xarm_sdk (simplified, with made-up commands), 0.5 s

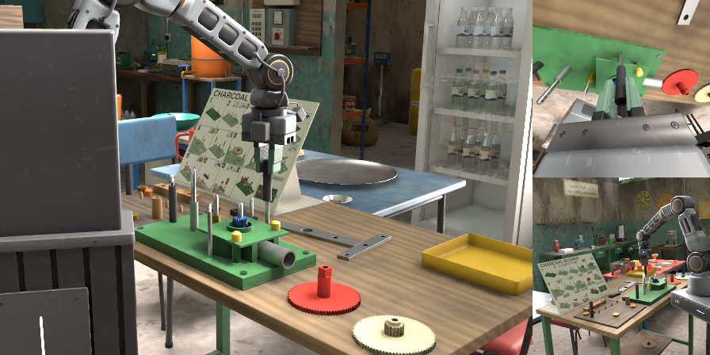R 163 -404 181, -1 0 -100, -64 -77 0, 16. Base. Camera -1087 -109 474, 95 -22 -24, -22 -97 1
arm.set_servo_cartesian([162.7, -403.6, 180.7, 179.8, 0.6, -39.8])
arm.set_gripper_position(148)
base.move(0.0, 0.0, 0.0)

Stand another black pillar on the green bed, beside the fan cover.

arm.set_servo_cartesian([162.7, -403.9, 126.5, 179.8, 0.6, -39.8])
arm.set_gripper_position(106)
